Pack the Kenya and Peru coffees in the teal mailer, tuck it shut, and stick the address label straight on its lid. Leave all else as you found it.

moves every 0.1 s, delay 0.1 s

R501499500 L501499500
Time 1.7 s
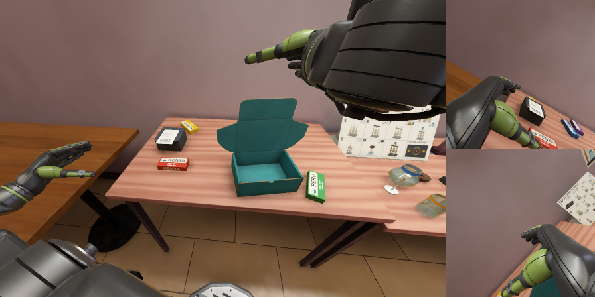C540 R525512336446523581583495556096t515488623i521606624m504606625r487607622l472604602e601519263 L398579331578525558551530419096t515512623i521394624m504394625r487393622l472396602e417629254

B500497504
B498488516
B497475532
B496464546
B496455558
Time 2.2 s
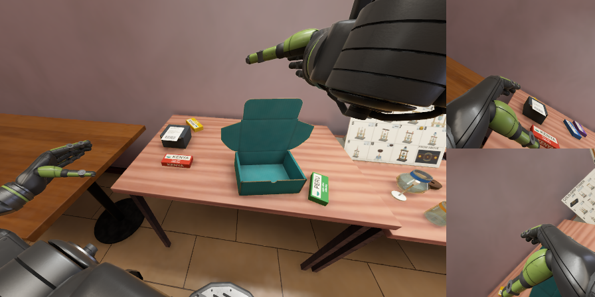C540 R525512335446523581583495556096t515488623i521606624m504606625r487607622l472604602e602519261 L399580331578525558551529419096t515512623i521394624m504394625r487393622l472396602e418629256

B496448566
B496444571
B496445571
B496448568
B496453561
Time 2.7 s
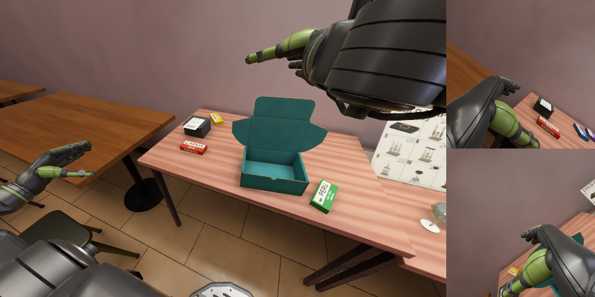C540 R525512336446522581583495556096t515488623i521606624m504606625r487607622l472604602e599519262 L398579331578525558551530419096t515512623i521394624m504394625r487393622l472396602e415629258

B497461550
B498472536
B498484521
hold
hold
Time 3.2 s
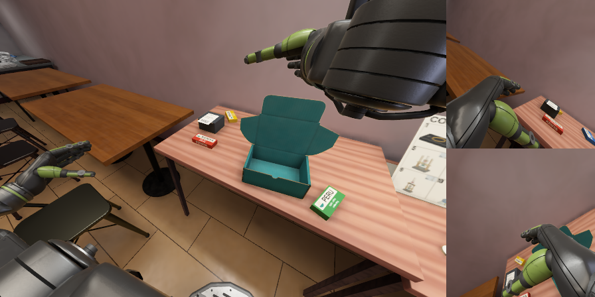C540 R524512336446522581583496556096t515488623i521606624m504606625r487607622l472604602e599519264 L397579331578525558551530419096t515512623i521394624m504394625r487393622l472396602e416629255

hold
hold
hold
R514504498497494507500t500503501i500497501m500496500r500497500l500498501 L509500505500501502500t500497501i500503501m500504500r500504500l500502501
R522511498493486515500t500505501i500495501m500495500r500495500l500497502 L513503513501503504500t500496501i500505501m500505500r500505500l500503502
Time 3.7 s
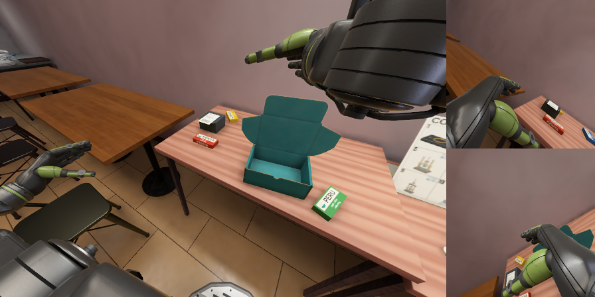C540 R525512335445522580582497557096t515488623i521606624m504606625r487607622l472604602e601519263 L398579331578525558550530419096t515512623i521394624m504394625r487393622l472396602e417629254

R532517498489480521500m500495500r500495500 L519504519501505506500t500495501m500505500r500505500
R536520498487477525500t500504501i500497500m500499500r500496500l500498501 L523506522501506507500t500496501i500503500m500504500r500504500
R537520497487476527500t500506501i500497500m500498500r500497500l500497501 L524507523501505508500t500494501i500503500m500501500l500502501
R536520496487476527500t500501500i500499500m500499500 L523507523501505508500t500499500i500501500
R534519496487477527500t500505501i500498501m500498500 L522506522501505507500m500501500
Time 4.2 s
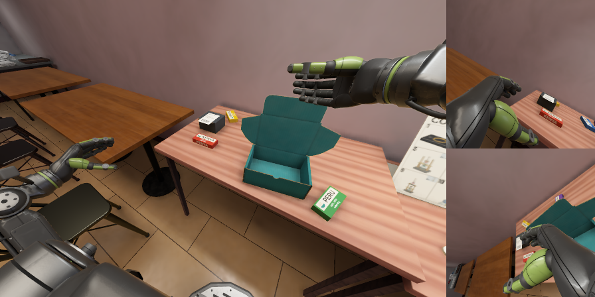C540 R541522333413505549546540579088t515496625i521598625m504601625r488599622l472599605e621542249 L408583342579534551539537415088t515504625i521402625m504400625r488400622l472400605e418629259

R532517497487478528500t500499499i500501500m500498500l501498501 L522506522501505507500
R529517497485480530500i500500499 L523506523501506508500
R524517497483482531500i500500499 L523507524501506508500
R518515496481485531500 L523507524501505507500
R514513495479487531500t500499500 L524507523501505507500e503498516
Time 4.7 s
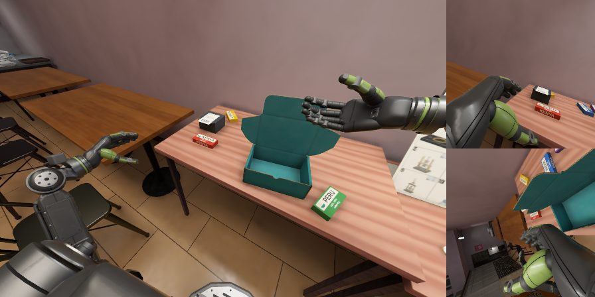C540 R556530331409464520486571569088t515496624i521598625m504599625r488599622l473597606e626565241 L421588355579544543523543413090t515506624i521401625m504401625r488401622l472400605e418628265

R509511495477490531500 L524507523501506507500e503497517
R505509495475493530500 L524506523501506508500e501496517
R502507495475494529500 L523506523501505508500
R501506495474495529500 L523506523501505508500
R500506495473496529500 L524507523501506507500
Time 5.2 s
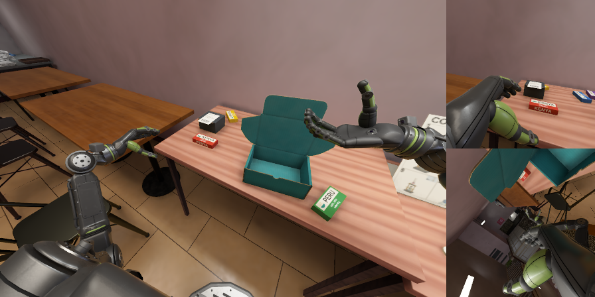C540 R561535329441428536432568525088t515495624i521598625m504599625r488599622l473597606e625580236 L435593369576556534506546412090t515506624i521401625m504401625r488401622l472400605e418626276

R500505495473496528500 L524507523501506507500
R501504495474495528500 L524506522502505508500
R501503494474495528500 L523506522502505508500
R501503494474496528500 L523506523501506507500
R501503495474496529500 L524506523501506507500
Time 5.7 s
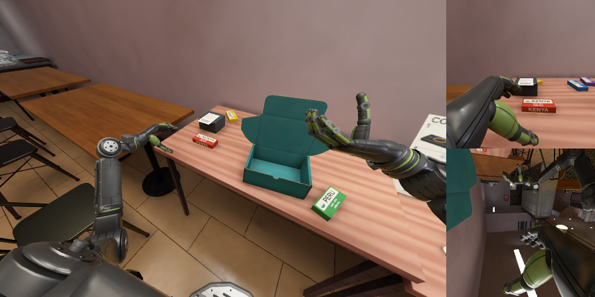C540 R563537328473431567405532495088t515495624i521598625m504599625r488599622l473597606e625585230 L446597380571565528491548413090t515506624i521401625m504401625r488401622l472400605e419622284

R501502495474496528500 L524506523501505508500
R501501495473495529500 L524506523502505508500
R502501495474495528500 L524506523502506507500e512490523
R503502496473496528500 L525507523501506507500e514488524
R504503496472497527500 L525507523501505508500
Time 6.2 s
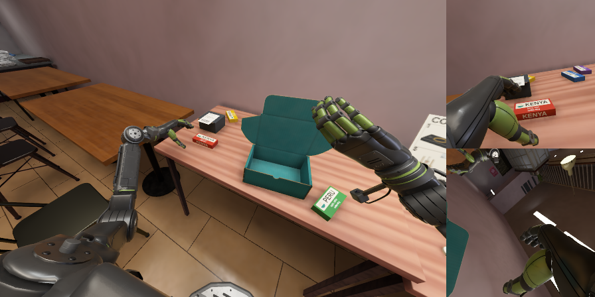C540 R564540327496464593405473486088t515495624i521598625m504599625r488599622l473597606e625588224 L459601393564574522474547416090t515506624i521401625m504401625r488401622l472400605e422616297

R505506495471497526500 L524506522502505508500
R508512495470498524500 L524506522501506508500
R510517495468499522500e509482486 L524506522501506507500
R513523495466500518500e512469483 L521505519501505506500
R514528495464500515500e513458482 L517504515501503505500
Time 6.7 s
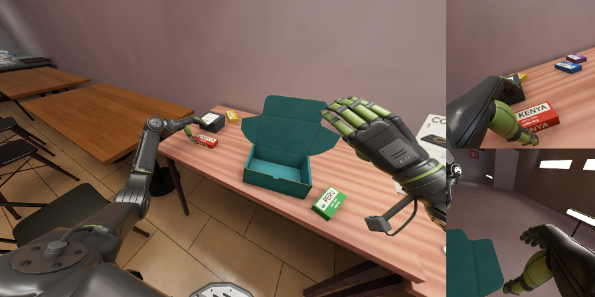C540 R568549325498521598428432513088t515495624i521598625m504599625r488599622l473597606e627584218 L472606405555582516458544420090t515506624i521401625m504401625r488401622l472400605e430608309

R517532495463501512500e510458485 L510501509501502503500
R519536495463501510500
R518539496463500508500
R518542496461499508500
R519543497461498508500
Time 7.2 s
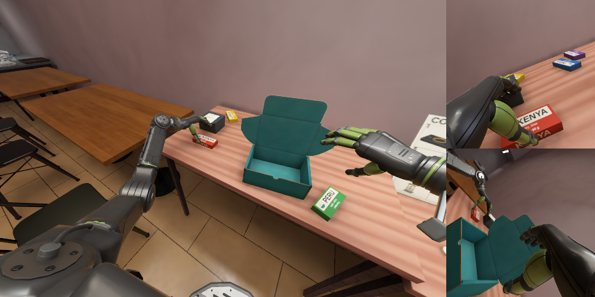C540 R578572322490578562442445559088t515495624i521598625m504599625r488599622l473597606e631567213 L475607409552584515455543422090t515506624i521401625m504401625r488401622l472400605e433604314

R520544498461498509500
R522545500461497510500
R523545502463495511500
R522539505470492513500
R520529508478491514500
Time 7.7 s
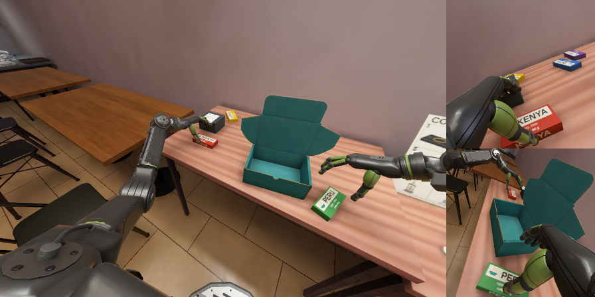C540 R589597320470595496443485581088t515495624i521598625m504599625r488599622l473597606e629570229 L475607409552584515455543422090t515506624i521401625m504401625r488401622l472400605e433604313

R513517505488494510500
R505506501
hold
hold
hold
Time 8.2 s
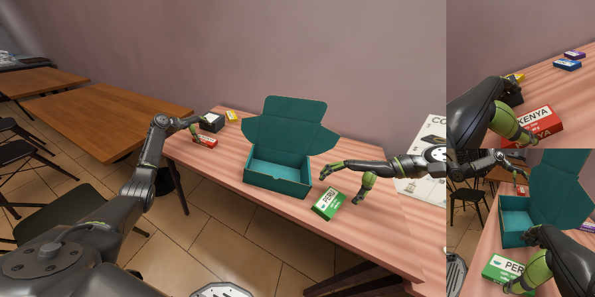C540 R593603321460589480439490578088t515495624i521598625m504599625r488599622l473597606e625574240 L475607408552584515455543422090t515506624i521401625m504401625r488401622l472400605e433604313

hold
L500499500
L500498500
R500499499
hold
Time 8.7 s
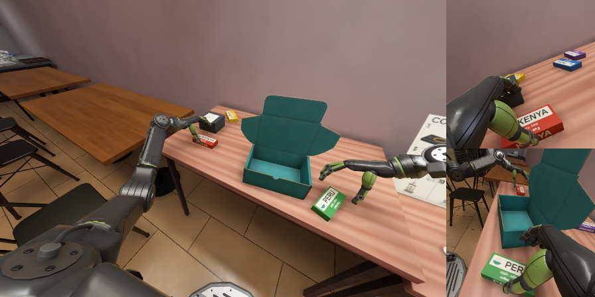C540 R593603321460589480439490578088t515495624i521598625m504599625r488599622l473597606e625574240 L475607409552584515455543422090t515506624i521401625m504401625r488401622l472400605e433604313

hold
R498506498t500504500i500496500m500498500r500498500l500495502 L501508499496500503500t500498500i500503500m500502500r500502500l500499500
R497514496t500506500i500493500m500495500r500495500l500486503 L502518499492500506500t500495500i500505500m500505500r500505500l500501501
R497521495499500500500t500506500i500493500m500495500r500495500 L503520501489500507500i500505500m500505500r500505500l500502501
R496523495t500506500i500493500m500495500r500495500l500491501e500506496 L503516502487500508500t500496500i500505500m500505500r500505500l501504502
R496523496t500506500i500493500m500495500r500495500l500493500 L502512502487500508500t500496500i500505500m500505500r500505500
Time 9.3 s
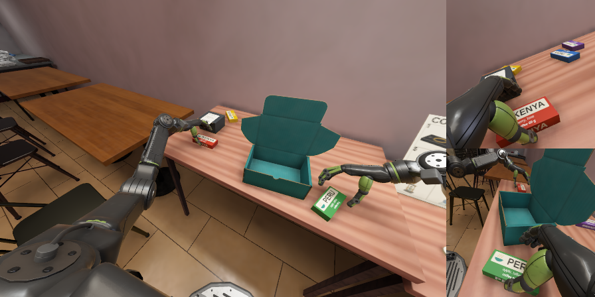C540 R593609320460589480439491578077t515500624i521592625m504594625r488595622l473585609e625577238 L476614409546588506452531418081t515501625i521406625m504405625r488405622l472401605e434601315

R498518497t500506500i500493500m500495500r500495500l500494500 L501509502488500507500t500496500i500505500m500505500r500505500l500503501
R499514499t500506500i500494500m500495500r500495500l500494500 L501505501492500505500t500496500i500505500m500505500r500505500l500504502
R500509500t500505500i500494500m500495500r500495500l500494500 L500502500495500503500t500496500i500505500m500505500r500505500l500502501
R500505499t500501500i500494500m500495500r500495500l500494500 Lt500496500i500505500m500505500r500505500l500509502
Ri500495500m500495500r500495500l500500501 Lt500496500i500505500m500505500r500505500l500506502
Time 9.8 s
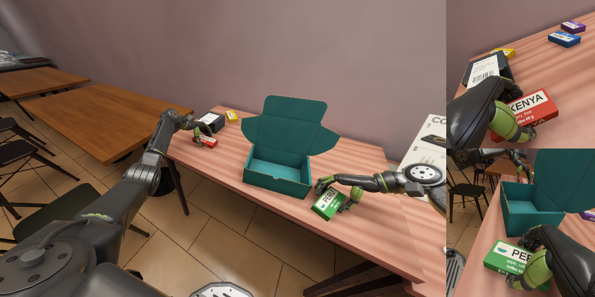C540 R591618319460589479439491578061t516508624i521581625m504587625r488587622l473576609e624579237 L476619409536592489450510414067t515496625i521414625m504413625r488413622l472406608e438593321

Rt499500500i500496500m500495500r500495500l500501500 Lt500496500i500505500m500505500r500505500l500506501
Ri500501500m500495500r500495500 Lt500496500i500505500m500505500r500505500l500505500
Rm500495500r500495500 Lt499500500i500505500m500505500r500505500
Rm500495500r500495500 Li500505500m500505500r500505500l500504500
Rm500495500r500495500 Li500499500m500505500r500505500l500504500
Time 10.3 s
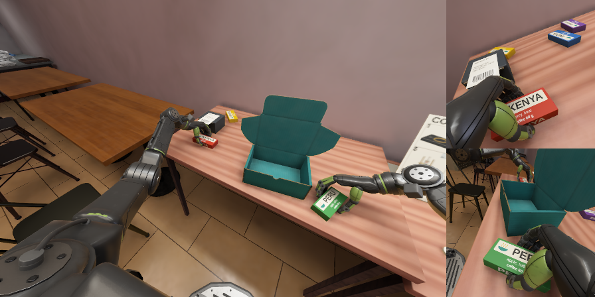C540 R592619319460589479439491578057t515507624i521579625m504579625r488579622l473575609e624580237 L476619409536593489450509414056t515491625i521421625m504421625r488420622l472417609e438592322

Rm500498500r500495500 Li500498500m500505500r500505500l500505500
Rt500507500i500498500m500500499r500497500 Lt500497500i500502500m499500500r500505500l500507500
Rt501513500i500495500m500499499l500499500 Lt500491500i500506500m500500499r500501500
Rt501517499i500494500m500498499 L500499499t501485499i500508499m500501499r500501500
Rt500514499m500496500r500498499 Lm500503499r500502499
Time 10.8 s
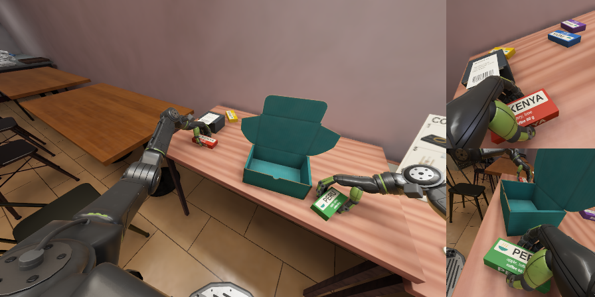C540 R592619319460589479439491578053t516509624i521578625m504577625r488575622l473575609e624580237 L476619409536593489450509414054t515492625i521424626m504424625r488425622l472425609e438592322

Rt500514498i500493499m500495499r500497499l500499500 Lt500485499i500508499m500505500
Rt499514499i500492499
R499498499r500498500
Rl500499500 L500498498
R499497499
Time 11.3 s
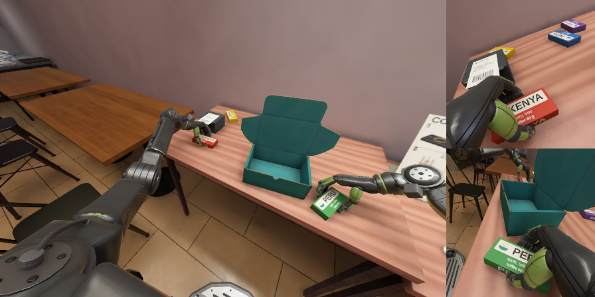C540 R591619319460589479439491578052t515510624i521578625m504576625r487575621l473574609e624580237 L476619409536593489450509414052t516491624i521424625m504425626r487425621l472426609e438592322

hold
hold
hold
R500492499 L498491496
R500484499 L496483491
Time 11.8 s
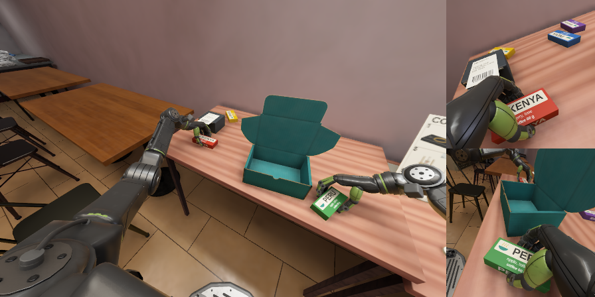C540 R591618319460589479439491578052t515510624i521578625m504576625r487575622l473574609e624579237 L476618409536592489450509414052t516491624i521424625m504425626r487425621l472426609e437593321

R501476499500502500500 L497475484
R503472498500504500500 L501472478500499499500
R509474498500508500500 L515476470500498497500t498486499m500504499
R514480498500513500500 L528483463500497497500
R516484498501515500500 L535485460500497497500
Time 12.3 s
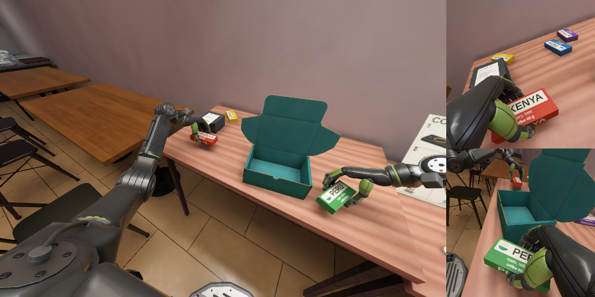C540 R593607319459589482444491582052t515510624i521578625m504576625r487575622l473574609e626575235 L478608399538592490452511413052t515491624i521424625m504425626r487425621l472426609e434598317

R516486497500515500500 L535483461499497497500
R516487497500515500500 L534480461499497498500
R515486498500515500500e505490482 L532478462498497499500
R515486498500516500500e505489483 L532476462498497499500
R515486498500516500500e504490483 L532474463498497500500
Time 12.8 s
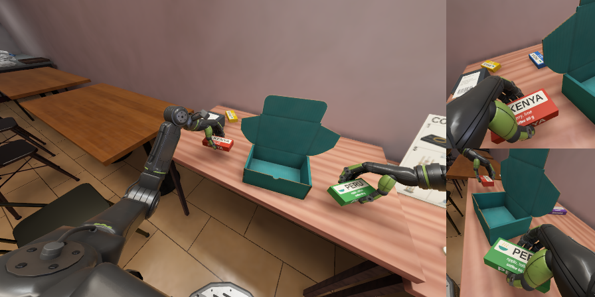C540 R603599318455589496472491596052t515510624i521578625m504576625r487575622l473574609e630570223 L498597377542590491458511410052t515492624i521424625m504425625r487425621l472426609e439608311

R515486497500515500500 L534477465498497501500
R515485497500515500500 L538480467498497501500
R514486498500515500500 L542487471499498501500
R514486498500515500500 L546493475499498501500
R514486498500515500500 L549499480500499501500e530495502
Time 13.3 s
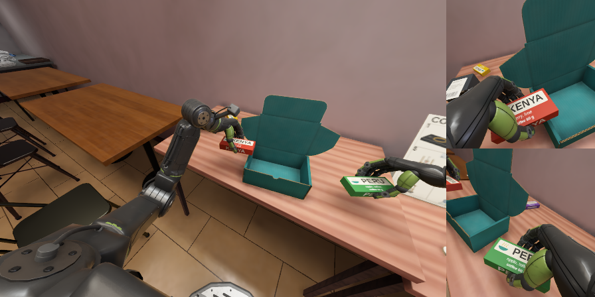C540 R611592318456589509501490600052t515510624i521578625m504576625r487575622l473574609e631565215 L519588359541591492463508407052t515492624i521424625m504425625r487425621l472426609e453606314

R514486498500515500500 L551504484501499501500e520490506
R513486498500515499500 L551509488501500502500e511484511
R513486498500515499500 L548511490502500501500e510480513
R511488498500512500500 L541510492502500501500e509480511
R508490498500509500500 L531507494e509482509
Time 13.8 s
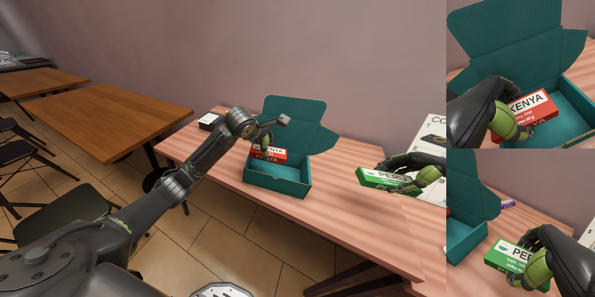C540 R619585318460589521529490595052t515510624i521578625m504576625r487575622l473574609e631562210 L546592352538592494464509407052t515492624i521424625m504425625r487425621l472426609e461598319

R504493499500506500500 L517503497e505489506
hold
hold
hold
hold
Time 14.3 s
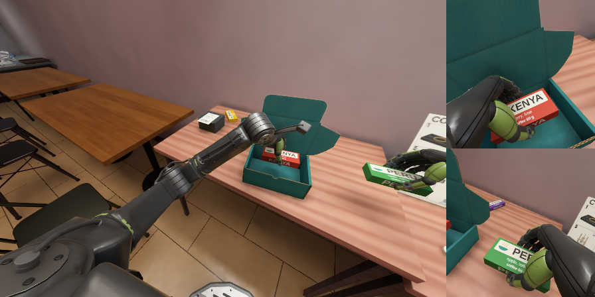C540 R621583318462589524535490593052t515510624i521578625m504576625r487575622l473574609e631561209 L553594351538592495464509407052t515492624i521424625m504425625r487425621l472426609e462595320

L499499500500499500500
R498499499
hold
R498499499 L498498499t500485499r500502500
hold
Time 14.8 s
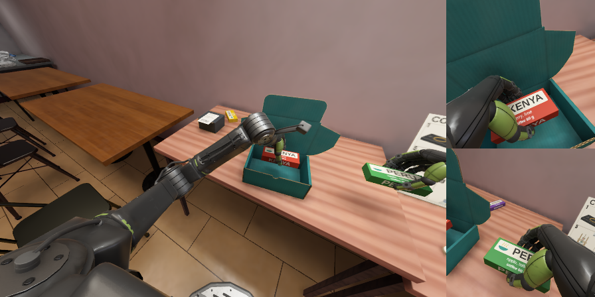C540 R621584318462589524535490593052t515510624i521578625m504576625r487575622l473574609e631561209 L553594351538592495465509407052t515492624i521424625m504425625r487425621l472426609e462595320

Rt498515499m500496500r501497499
hold
L499503500
L499511499
L498520499
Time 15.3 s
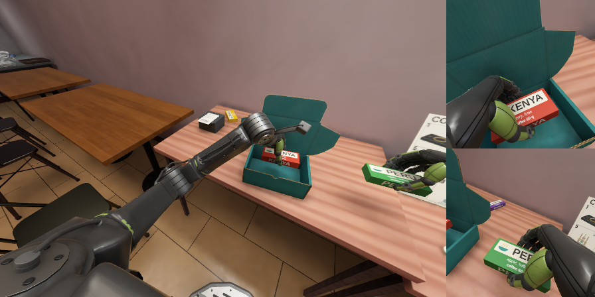C540 R621584318462589524535490593052t514509624i521577625m504576626r488575621l473574609e631562209 L553594351538592495465509407052t515492624i521424625m504425625r487425622l472426609e462595320

L498526499
L499529499
Rt500515498r500498500 L499531499
L499527499
L499521499
